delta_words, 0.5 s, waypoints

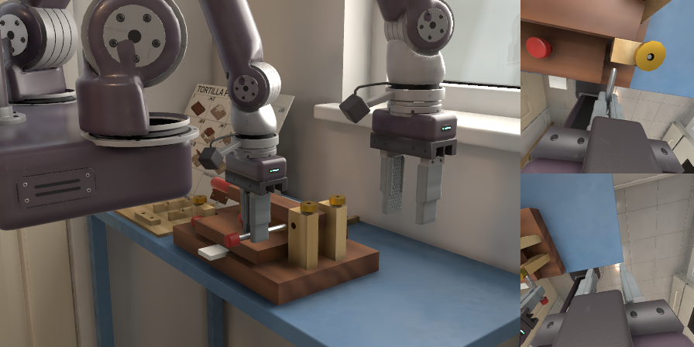R 186 219 705, 0 100 -1, 59 -1 -81, 44. L -9 301 849, 0 100 2, 58 2 -82, 9. Base. Camera 409, 0 24 97, 100 1 0

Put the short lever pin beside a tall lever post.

R right 0 L right 9 up 1 away 1 tipnear 1 ccw 1 close 9 B500500500
